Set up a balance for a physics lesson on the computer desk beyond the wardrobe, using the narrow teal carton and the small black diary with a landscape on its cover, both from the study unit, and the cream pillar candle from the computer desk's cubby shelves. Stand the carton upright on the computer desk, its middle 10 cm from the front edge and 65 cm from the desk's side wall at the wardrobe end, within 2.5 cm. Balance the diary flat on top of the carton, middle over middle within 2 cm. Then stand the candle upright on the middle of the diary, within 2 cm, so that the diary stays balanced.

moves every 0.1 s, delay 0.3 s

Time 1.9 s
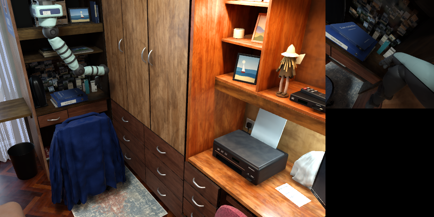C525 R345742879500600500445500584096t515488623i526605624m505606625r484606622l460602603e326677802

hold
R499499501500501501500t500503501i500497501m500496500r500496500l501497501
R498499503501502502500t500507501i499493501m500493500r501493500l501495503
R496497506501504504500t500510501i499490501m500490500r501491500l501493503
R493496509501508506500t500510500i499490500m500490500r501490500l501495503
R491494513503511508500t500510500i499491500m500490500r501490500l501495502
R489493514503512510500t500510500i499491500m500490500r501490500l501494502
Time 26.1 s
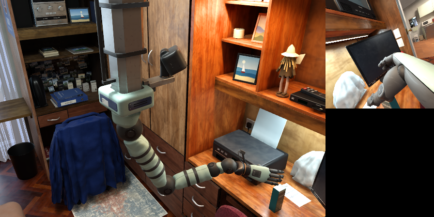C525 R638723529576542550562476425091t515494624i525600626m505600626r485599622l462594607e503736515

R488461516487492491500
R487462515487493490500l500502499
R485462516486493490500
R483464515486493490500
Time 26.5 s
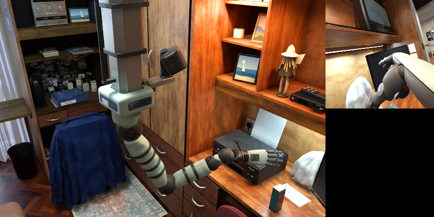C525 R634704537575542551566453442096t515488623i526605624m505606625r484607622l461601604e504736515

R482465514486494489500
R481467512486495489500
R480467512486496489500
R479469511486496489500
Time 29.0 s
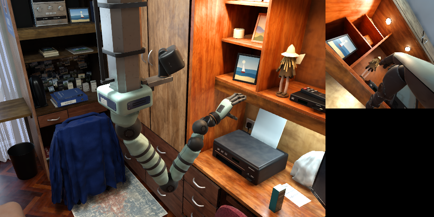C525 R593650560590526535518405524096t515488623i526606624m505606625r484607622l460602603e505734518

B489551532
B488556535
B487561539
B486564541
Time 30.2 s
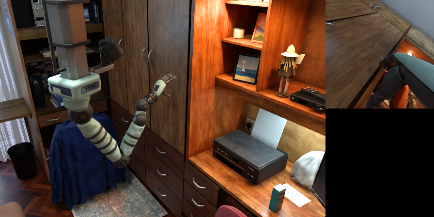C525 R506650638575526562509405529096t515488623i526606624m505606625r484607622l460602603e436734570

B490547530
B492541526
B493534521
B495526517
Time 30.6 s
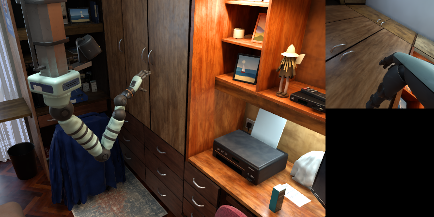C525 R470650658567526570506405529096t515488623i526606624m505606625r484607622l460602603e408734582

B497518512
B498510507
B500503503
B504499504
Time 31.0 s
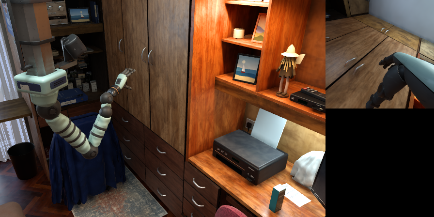C525 R447650668562526574504405530096t515488623i526606624m505606625r484607622l460602603e391734588

B511498509
B517499516
B523499522
B529498528
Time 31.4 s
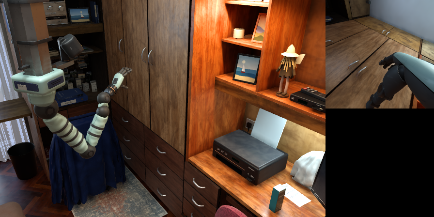C525 R443650670561526575503405530096t515488623i526606624m505606625r484607622l460602603e388734590

B535497533
B540497538
B544497543
B549496548
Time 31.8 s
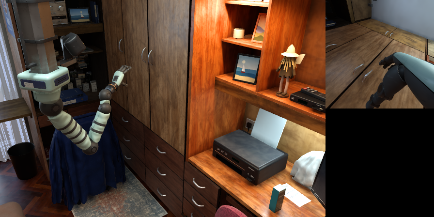C525 R440651685556526579501405530096t515488623i526606624m505606625r484607622l460602603e390734601

B554496552
B557496555
B560496558
B564496561
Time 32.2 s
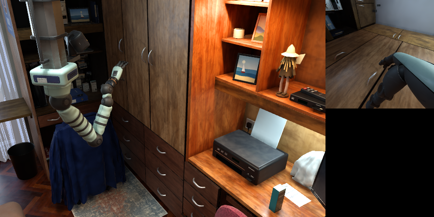C525 R430651713545526586497405530096t515488623i526606624m505606625r484607622l460602603e392734624

B567496564
B569497566
B570497567
B571496568
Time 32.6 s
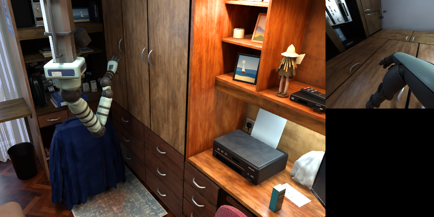C525 R412650750529526592492405529096t515488623i526606624m505606625r484607622l460602603e391734655

B571496569
B571496568
B570496567
B569496566
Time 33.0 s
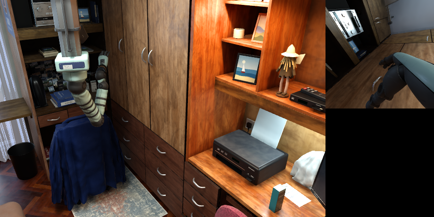C525 R382650787509526596486405527096t515488623i526606624m505606625r484607622l460602603e381734690

B567497565
B565497563
B563496560
B559496557
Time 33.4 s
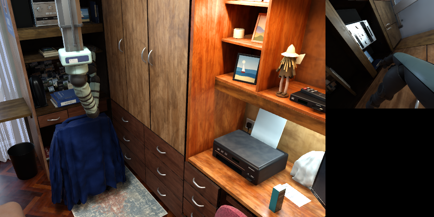C525 R346650818488526596481405523096t515488623i526606624m505606625r484607622l460602603e365734722

B555496554
B551496549
B547496545
B542497541
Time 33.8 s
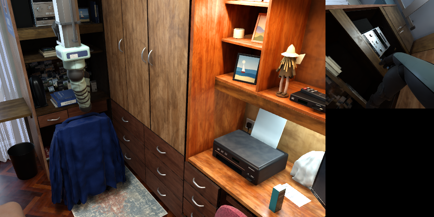C525 R307650838470525592477405519096t515488623i526606624m505606625r484607622l460602603e344734748

B537497536
B532497530
B526498524
B520498519
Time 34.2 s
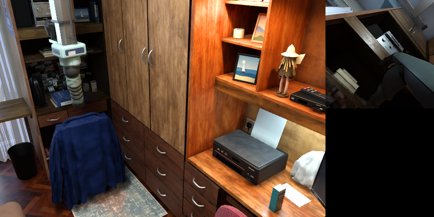C525 R277650848458525587474405515096t515488623i526606624m505606625r484607622l460602603e326734764

B514498514
B507499508
hold
hold
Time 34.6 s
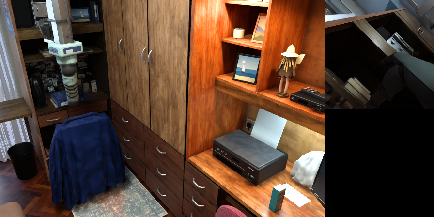C525 R258650852451526583473405513096t515488623i526606624m505606625r484607622l460602603e315734772

hold
hold
hold
Rt511507502i500504498m500502500
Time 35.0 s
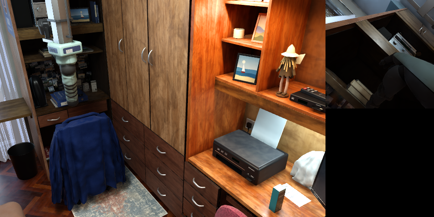C525 R256650852449526582473405513096t515488623i526606624m505606625r484607622l460602603e313734773

Rt541531500i502517492m500511498r500505498l500501499
Rt558561484i503525485m500526492r498516493l499506496
Rt544582463i503527480m500535485r497530483l498510493
Rt501584454m500528485l497514488
Ri501511489m500516488r498519484l497513487
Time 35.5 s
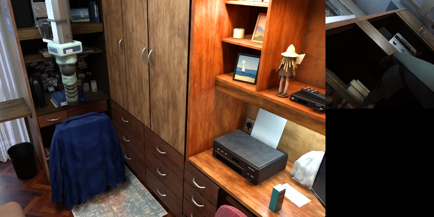C525 R256650852449526582473405513096t532498625i527613621m505610625r484608621l460602603e313734773

Rt483523487m500510491r499508493l499506494
Rt490507497i500499500m500504496l499502498
Rt497501500i498480508m500486509r501494505l500498502
Rt502497502i496458507m500458516r503471515l503487509
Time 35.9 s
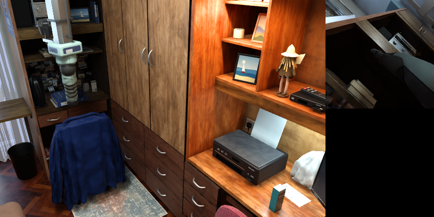C525 R256650852449526582473405513031t568596578i529637605m505647608r481639603l457617591e313734773

Rt505495503i496453497m500448509r505450511l507467510
Rt505495503i497468490m500455495r505449498l508460502
Rm500475492r503469493l506469495
hold
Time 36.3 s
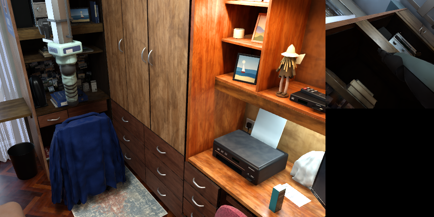C525 R256650852449526582473405513006t560601577i527612615m505631616r481631609l457614593e313734773

Rm500496498r500496497l501494498
Rl501496497
R498500504499500500500m500499500
R495499509498500499500
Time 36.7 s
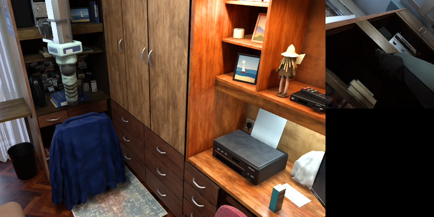C525 R256650852449526582473405513000t564596579i524580605m505586612r486580608l466572594e313734773

R490498519497501497500
R485497528495502496500
R480497537493502495500
R476496543492502495500
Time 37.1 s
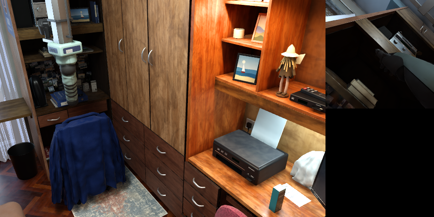C525 R255650854450527582473405515000t565596579i524580605m505584611r486578606l467568591e312733775

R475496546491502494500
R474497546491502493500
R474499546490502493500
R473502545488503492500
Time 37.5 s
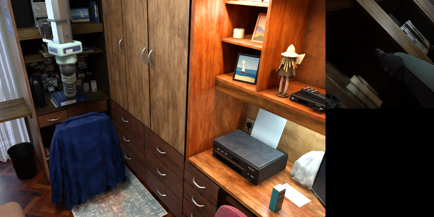C525 R247649870454539580467409525000t565596579i524580605m505584611r486578606l467568591e305723787

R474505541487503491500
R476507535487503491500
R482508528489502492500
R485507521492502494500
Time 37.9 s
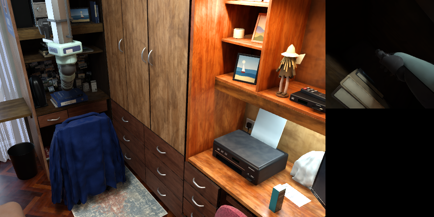C525 R236650890462556573458419540000t565596579i524580605m505584611r486578606l467568591e296707800

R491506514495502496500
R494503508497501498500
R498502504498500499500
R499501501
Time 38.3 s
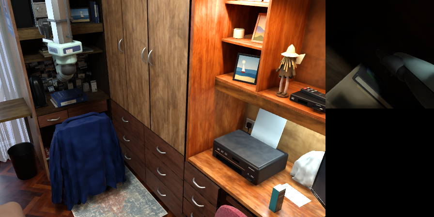C525 R227654903472572564451432555000t565596579i524580605m505584611r486578606l467568591e289692806

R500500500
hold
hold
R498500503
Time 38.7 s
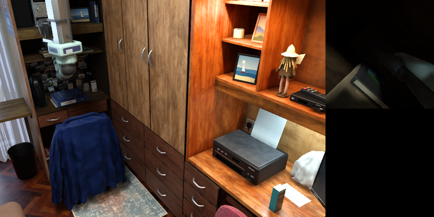C525 R226655905474575561450435557000t565596579i524580605m505584611r486578606l467568591e287689807

R495501508
R489502516
R483503524
R480503528500500499500
R480503529499500499500
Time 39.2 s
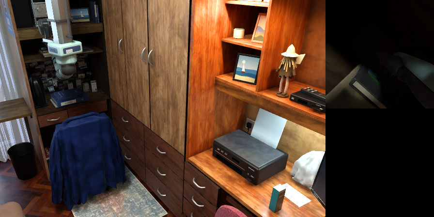C525 R225655907474575561450435557000t565596579i524580605m505584611r486578606l467568591e287687808

R482503527
R484504524
R488508517499500500500
R494513507498500499500
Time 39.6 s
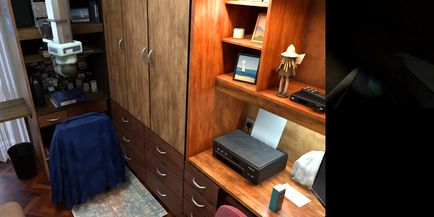C525 R217657918474576560449437558000t565596579i524580605m505584611r486578606l467568591e284674811

R501514498498501498500
R507510490
R511504484
R514503481
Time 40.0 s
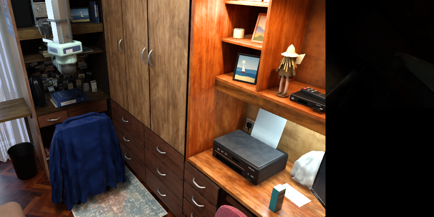C525 R212660926475577559449438559000t565596579i524580605m505584611r486578605l467568591e282660813

R514501479
R514500479
R514501479
R515501480
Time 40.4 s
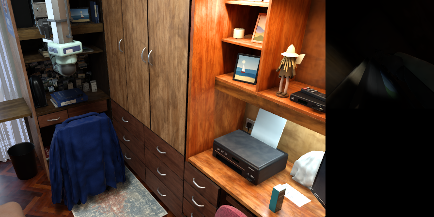C525 R216663919476578558448439560000t565596579i524580605m505584611r486579605l467568591e283674811

R514500480
R513500481
R511500484
R508500489
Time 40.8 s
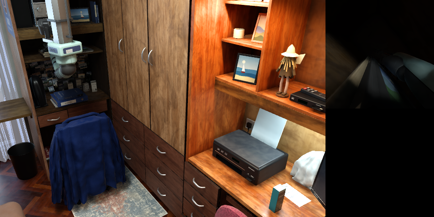C525 R222663910476578558449439560000t565596579i524580605m505584611r486579605l467568591e286687807

R505498494
R501494498501499501500
R500487499503499502500
R502483497505499503500
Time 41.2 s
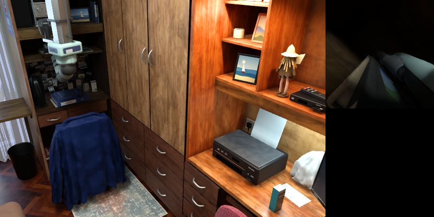C525 R227663903476578558449439560000t565596579i524580605m505584611r486579605l467568591e288694805

R507483490505499504500
R515488479505499504500
R521492470505499504500
R526494463505499504500
